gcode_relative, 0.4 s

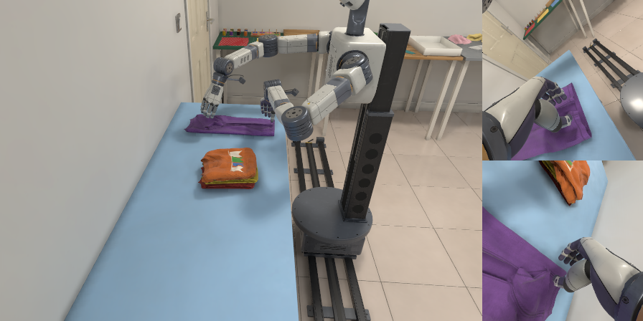R 662 60 104, 30 -24 -93, 10 97 -22, 34, tips 15 22 124, 21 71 125, 4 71 125, -13 72 122, -28 74 109. L 377 26 75, 0 -4 -100, -6 100 -4, 34, tips 15 -23 124, 21 -72 125, 4 -71 125, -12 -72 122, -28 -74 109. Base. Camera 428 1546 816, 5 -83 -55, -100 -7 1

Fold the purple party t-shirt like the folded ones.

T1 G91 G1 X-28.9 Y-23.3 Z4.6 A2.3 B3.0 C-8.1 S35.6
T1 M100 (index) 0.0 0.9 0.0
T1 M100 (middle) -0.1 1.8 0.1
T2 G91 G1 X-0.7 Y7.4 Z3.1 A-0.3 B0.7 C9.5 S34.8
T2 M100 (thumb) -0.2 1.2 0.0
T2 M100 (middle) 0.0 -0.9 0.0
T2 M100 (ring) 0.0 -0.9 0.0
T2 M100 (little) -0.1 -1.5 0.0
